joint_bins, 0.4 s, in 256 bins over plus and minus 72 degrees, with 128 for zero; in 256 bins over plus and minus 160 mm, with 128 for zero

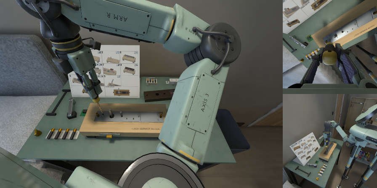R joints 11 116 -59 115 -53 104 127, 414 291 262, 0 0 -100, -17 -98 0, 31. Torso joints 609. Base. Head 22 48. Camera 229 29 537, 62 25 -74, 37 -93 0

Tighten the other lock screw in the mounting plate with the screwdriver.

122 120 132 128 124 136 48 2 127 128 128 128 128 128
